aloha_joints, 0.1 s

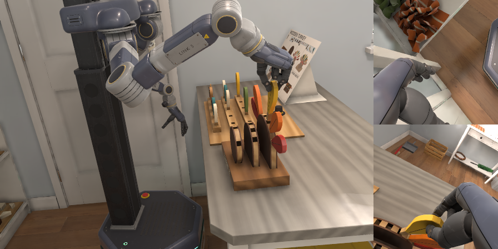R joints 66 82 -53 64 88 -83 -11, 556 -435 1040, 0 26 -97, 99 16 4, 1, tips 15 35 124, 16 57 125, 7 45 62, -11 43 56, -22 42 51. L joints -5 -44 36 94 38 -50 -44, 92 359 563, -42 0 -91, -91 0 42, 96, tips 15 12 123, 21 -106 124, 4 -106 125, -13 -107 122, -28 -104 102. Torso joints 520. Base. Camera 469 -1275 1310, -17 90 -40, 99 13 -11
[-0.086, -0.770, 0.629, 1.642, 0.665, -0.874, -0.763, 1.00, 0.015, 0.012, 0.123, 0.021, -0.106, 0.124, 0.004, -0.106, 0.125, -0.013, -0.107, 0.122, -0.028, -0.104, 0.102, 1.150, 1.424, -0.929, 1.116, 1.540, -1.457, -0.194, 0.01, 0.015, 0.035, 0.124, 0.016, 0.057, 0.125, 0.007, 0.045, 0.062, -0.011, 0.043, 0.056, -0.022, 0.042, 0.051, 0.520, 0.000, 0.000, 0.000]

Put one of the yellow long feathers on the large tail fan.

[-0.086, -0.770, 0.629, 1.642, 0.666, -0.874, -0.763, 1.00, 0.015, 0.012, 0.123, 0.021, -0.106, 0.124, 0.004, -0.106, 0.125, -0.013, -0.107, 0.122, -0.028, -0.104, 0.102, 1.150, 1.421, -0.930, 1.121, 1.539, -1.456, -0.192, 0.00, 0.016, 0.048, 0.119, 0.018, 0.044, 0.120, 0.007, 0.045, 0.062, -0.011, 0.044, 0.055, -0.022, 0.042, 0.051, 0.520, 0.000, 0.000, 0.000]
